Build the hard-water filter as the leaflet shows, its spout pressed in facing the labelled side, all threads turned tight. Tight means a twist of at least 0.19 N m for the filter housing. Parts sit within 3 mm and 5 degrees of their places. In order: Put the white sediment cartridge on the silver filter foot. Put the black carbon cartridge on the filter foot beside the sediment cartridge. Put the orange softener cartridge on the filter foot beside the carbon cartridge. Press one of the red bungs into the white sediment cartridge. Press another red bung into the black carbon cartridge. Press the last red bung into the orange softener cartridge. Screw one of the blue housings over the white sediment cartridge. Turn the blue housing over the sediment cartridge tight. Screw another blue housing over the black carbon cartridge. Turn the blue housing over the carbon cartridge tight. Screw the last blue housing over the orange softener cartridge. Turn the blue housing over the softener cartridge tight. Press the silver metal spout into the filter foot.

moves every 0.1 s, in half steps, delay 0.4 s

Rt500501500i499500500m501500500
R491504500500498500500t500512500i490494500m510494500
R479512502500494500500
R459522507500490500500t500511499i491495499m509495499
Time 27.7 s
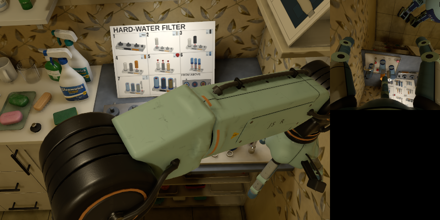C550 R559643326500600500407499537142t500418647i571541647m429541647e484566286

R437536513500486500500t500507499i491495499m509495499
R428546526500482500500t500506500i490495500m510495500
R424550541500480500500t500505500i490494500m510494500
R431548556500480500500t500506500i489494500m511494500
R437548568501480502500t500507500i490494500m510494500
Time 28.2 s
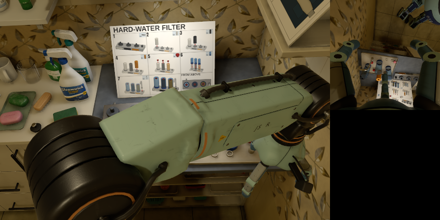C550 R550648327500600500405500530119t500432646i558534647m442534647e478565283

R448544581501480502500t500508500i490494500m510494500
R461538588503480501500t500508500i490494500m510494500
R472532594503480501500t500508500i491494500m509494500
R482526600501480502500t500509500i496497500m504497500
R492520606503482501500t500510500i496498500m504498500
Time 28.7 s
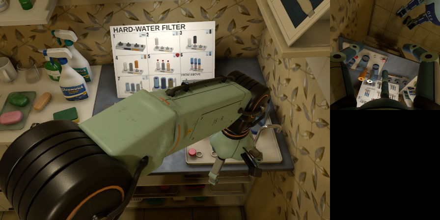C550 R533660341500600499401500513092t500441646i544526647m456526647e477565283

R497518608502482499500i499500500m501500500
R500516600502482499500t500507499i488493497m512493497
R501514593503484501500t500505500i499499500m501499500
R502512577503488501500t500508499i491495498m509495498
R503508552502490499500t500502500i505503501m495503501
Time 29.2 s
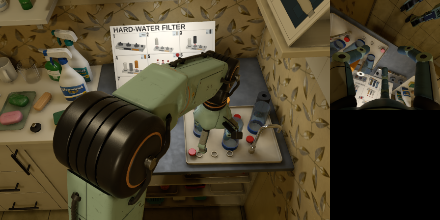C550 R527668370500600499400500492067t500456647i535520647m465520647e487571302

R502504528
R501502511t500498501
R501500502501500502500
hold
hold
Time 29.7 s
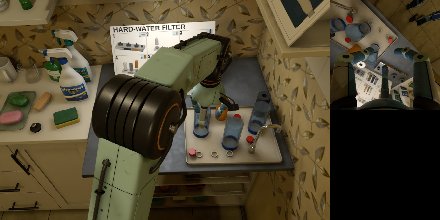C550 R527671388500600499402500481055t500463646i530517646m470517646e491578314

B505501500
B517504500
B532507500
B544509500
B550510499
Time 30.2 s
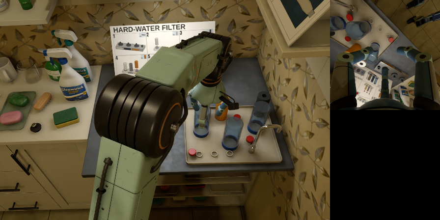C550 R527671388500600500402500481062t500461647i534519646m466519646e492579315

B549510499
B542509500
B528506500
B512503500
hold
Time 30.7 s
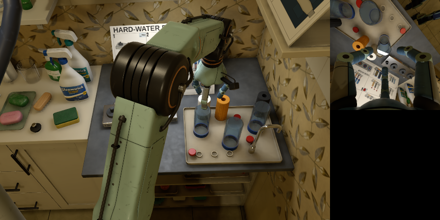C550 R532671412500600500402500482062t500461647i534519646m466519646e496579339

hold
R499498498
hold
hold
hold
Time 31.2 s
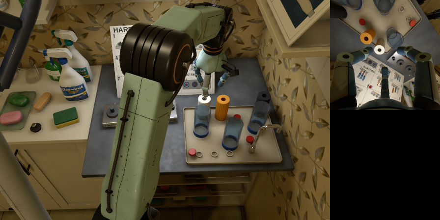C550 R533671419500600500402500482062t500461647i534519646m466519646e497579347

hold
R500508504500512500500
R500518513500528500500
R498534523500548500500
R497548530500566500500
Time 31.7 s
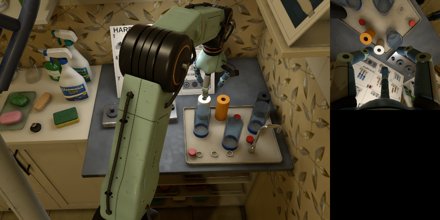C550 R533671419500600500402500482062t500461647i534519646m466519646e497579346

R497558535500576500500
R496562538502582499500
R496562529502580499500
R498562519502574499500
R498562510502548499500
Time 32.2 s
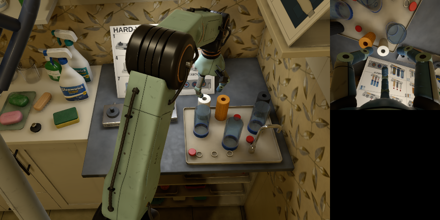C550 R532679425500600499403500524062t500461647i534520646m466519646e499582352

R499560503500520500500
R500550500
R500536500
R500518500
hold
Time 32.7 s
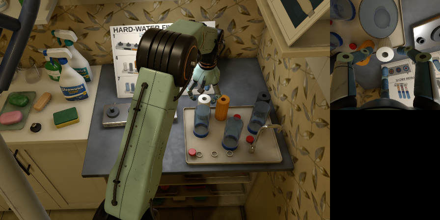C550 R532698431500600500434500575062t500461647i534520646m466520646e502592362

hold
hold
Rt500505500i496498500m504498500
hold
Rt500505500
Rt500505500i496498500m504498500
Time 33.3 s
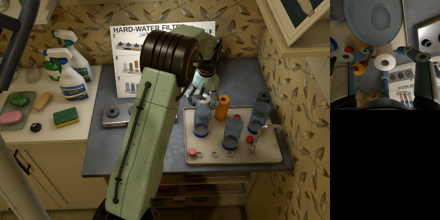C550 R532703431500600500434500575062t500461647i534520646m466520646e503594364

Rt500505500i496498500m504498500
Rt500505500i496498500m504498500
Rt500505500i496498500m504498500
Rt500505500i496498500m504498500
Rt500500499i499499500m499500500
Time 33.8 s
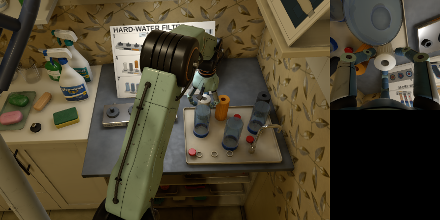C550 R532703431500600500434500575051t500468647i529517646m471517646e503594364

Rt500508497i491494497m509494497
Rt500516493i481488491m519488491
Rt500523490i474484486m527484486
R500492500
R498476501
R486458507t500521491
R463444516
R437442517
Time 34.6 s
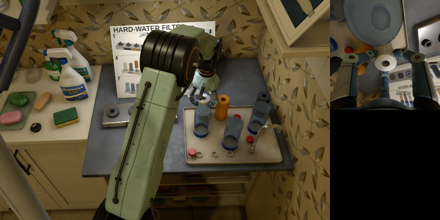C550 R532703431500600500434500575040t500474646i525514646m475515646e503594364

R412454512
R401466506
R394470502
R394474501
R393476499
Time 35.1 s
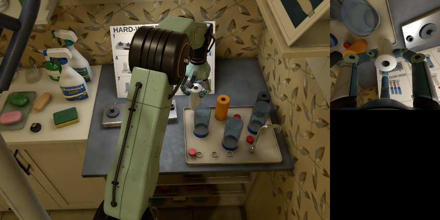C550 R519689434500600500434500575040t500474646i525514646m475515646e495588360

R394478498501500502500
R394480498
R393482499
R393488499
R393494499
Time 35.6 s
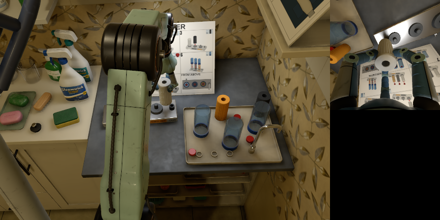C550 R492683434501600500434501575040t500474646i525514646m475515646e486583357

R390500498
R394508498
R403518498
R423524497
R450524498
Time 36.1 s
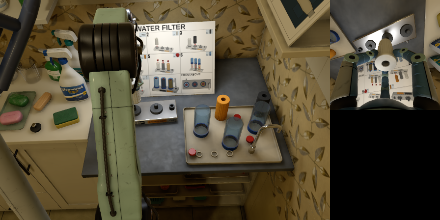C550 R462679433501600500434500575040t500474646i525514646m475515646e475581355

R473516500
hold
hold
hold
R501508497
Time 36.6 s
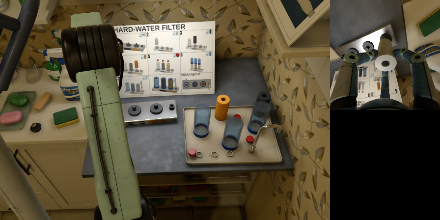C550 R442685432501600500434501575040t500474646i525514646m475515646e466584358

R499516494t500520491i474486486
R499520494
R499520498
R500520500
R500520500
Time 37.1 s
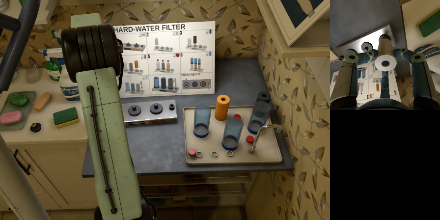C550 R441686432500600500434500575040t500474646i525514646m475515646e466585359

R500520500
R500518500
hold
hold
hold
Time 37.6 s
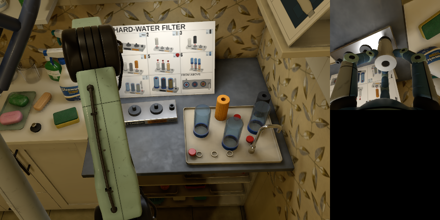C550 R441692432500600500434500575040t500474646i524515646m475514646e465586361

Rt500516494i481488491m520489491
Rt500505499i493496498m507496498
Rt500499500i501501500m499500500
Rt500497500i502502500m497501500
Rt500495500i504503500m496502500
Rt500489500i509505500m492505500
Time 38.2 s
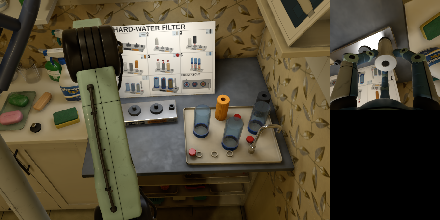C550 R441694432500600500434500575040t500474646i525515646m475515646e465587361

Ri507503500
Rt500494500m496503500
hold
hold
R500498500
R500486500
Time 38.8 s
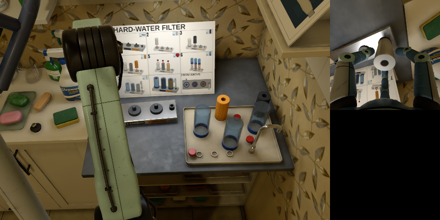C550 R441693432500600500434500575061t500462647i533519646m466519646e465587361

R504468500500502500500
R520448499500504500500
R542438500500506500500
R571450499500506500500
R593470499500508500500
R604484503500508500500
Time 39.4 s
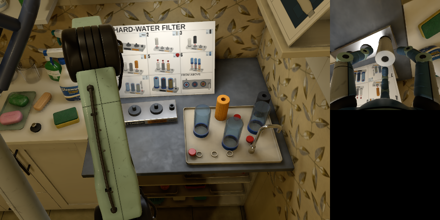C550 R443687432500600500435500576062t500461647i534519646m466520646e466584358

R608490503499506498500
R606494502499506498500
R604498503499506498500
R606500504499506498500
R606500504499506498500
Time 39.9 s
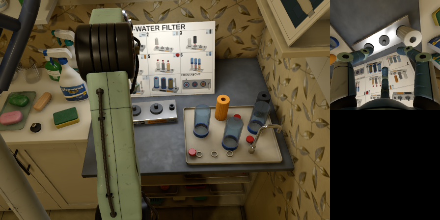C550 R465679432499600501440499580062t500461647i534519646m466520646e474580354

R605500505500506500500
R605500505500506500500
R606500504499506498500
R607500506501506497500
R605502507501506497500
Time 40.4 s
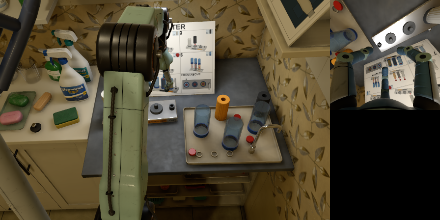C550 R497678433499600500445500583062t500461647i534519646m466520646e486581354

R605502505499506498500
R606502504499506498500
R606506502502506499500
R605508500502506499500
R606510498499504498500
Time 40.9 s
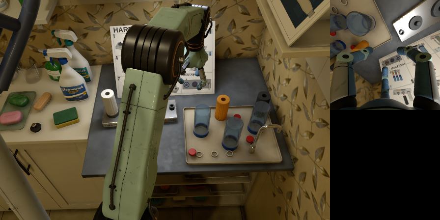C550 R526678435499600500449500586062t500461647i534519646m466520646e498587358

R607514497499504498500
R607516495
R604516494502504499500
R601518493501504497500
R596520491501504497500
